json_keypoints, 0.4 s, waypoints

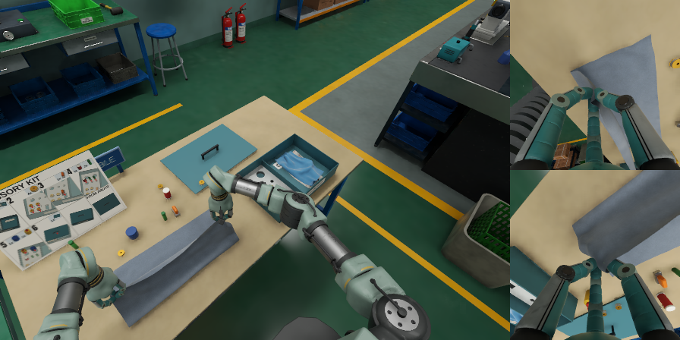R 629 -230 134, -5 0 -100, 91 41 -5, 0, tips 0 -4 148, 9 4 149, -5 5 149. L 643 210 135, -6 0 -100, 100 7 -6, 1, tips 0 5 148, 8 -7 147, -8 -7 148. Base. Camera 196 76 1062, 43 -47 -77, -69 -72 5
{"right": {"points": [635.7, -229.1, 253.6, 620.2, -233.7, 134.2, 638.4, -225.5, 133.2], "thumb": [0.0, -4.1, 147.9], "index": [8.9, 4.2, 149.0], "middle": [-5.2, 4.7, 148.8]}, "left": {"points": [650.1, 209.7, 254.9, 653.7, 210.6, 134.5, 632.4, 209.2, 135.7], "thumb": [0.0, 4.6, 147.9], "index": [8.1, -6.9, 147.3], "middle": [-7.9, -7.4, 147.7]}, "base": [0.0, 0.0, 0.000]}

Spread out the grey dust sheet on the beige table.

{"right": {"points": [624.9, -229.0, 252.2, 605.5, -235.3, 133.1, 631.1, -223.8, 131.6], "thumb": [0.0, 10.3, 139.8], "index": [-10.4, -5.9, 136.1], "middle": [12.9, -7.4, 136.2]}, "left": {"points": [639.1, 209.3, 254.1, 642.8, 209.9, 133.7, 621.1, 208.6, 135.0], "thumb": [0.0, -10.5, 139.7], "index": [-7.1, 3.9, 137.2], "middle": [7.2, 4.0, 137.6]}, "base": [8.7, 0.0, 0.000]}
